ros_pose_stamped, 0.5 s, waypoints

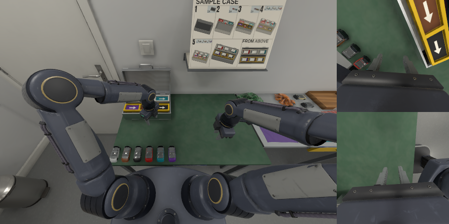R 319 -262 157, 0 0 -100, -100 0 0, 30. L 442 104 119, 0 0 -100, 81 -59 0, 59. Base. Head 0 52. Camera 47 0 706, 61 0 -79, 0 -100 0
right_pose: {position: {x: 0.3193, y: -0.2619, z: 0.1570}, orientation: {x: 0.707, y: -0.707, z: -0.001, w: 0.001}}
right_gripper: {position: 0.0301}
left_pose: {position: {x: 0.4423, y: 0.1036, z: 0.1186}, orientation: {x: -0.892, y: -0.453, z: -0.002, w: 0.001}}
left_gripper: {position: 0.0591}
base: {forward: 0.0000, left: 0.0000, turn_left: 0.000}
head: {pan: 0.001, tilt: 0.909}

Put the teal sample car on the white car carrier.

right_pose: {position: {x: 0.3190, y: -0.2619, z: 0.1571}, orientation: {x: 0.707, y: -0.707, z: -0.001, w: 0.001}}
left_pose: {position: {x: 0.3388, y: 0.0618, z: 0.1007}, orientation: {x: -0.983, y: -0.184, z: -0.001, w: -0.001}}
left_gripper: {position: 0.0545}
base: {forward: 0.0000, left: 0.0001, turn_left: 0.000}
